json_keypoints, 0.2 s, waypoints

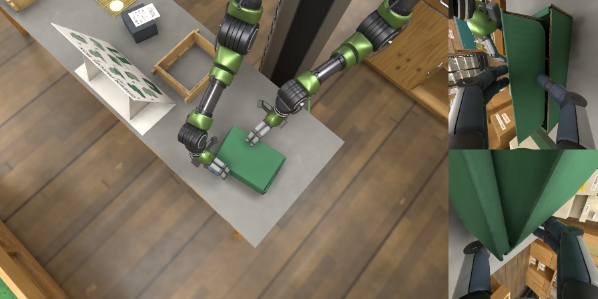R 591 -275 44, 38 67 -64, 24 60 77, 30, tips 0 -24 145, 12 23 146, -12 23 146. L 466 -170 119, 59 -51 -62, -47 41 -78, 46, tips 0 32 146, 12 -32 147, -12 -30 146. Base. Camera 831 -288 1167, -29 1 -96, -12 99 5
{"right": {"points": [545.4, -355.3, 120.5, 585.0, -289.9, 24.7, 596.8, -260.1, 62.9], "thumb": [0.0, -24.2, 145.2], "index": [11.5, 22.9, 146.4], "middle": [-11.5, 22.7, 146.4]}, "left": {"points": [395.1, -108.4, 194.4, 450.2, -156.7, 93.9, 481.2, -183.3, 145.0], "thumb": [0.0, 31.7, 145.9], "index": [11.5, -31.8, 146.9], "middle": [-11.5, -30.0, 146.5]}, "base": [0.0, 0.0, 0.000]}

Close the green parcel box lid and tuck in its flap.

{"right": {"points": [545.7, -355.6, 120.1, 585.2, -290.3, 24.2, 597.1, -260.3, 62.6], "index": [11.5, 22.4, 146.3], "middle": [-11.5, 22.8, 146.4]}, "left": {"points": [392.9, -111.1, 199.1, 439.5, -151.7, 91.4, 473.7, -181.2, 136.1], "thumb": [0.0, 31.1, 145.2], "index": [11.5, -29.5, 146.7], "middle": [-11.5, -29.7, 146.7]}}
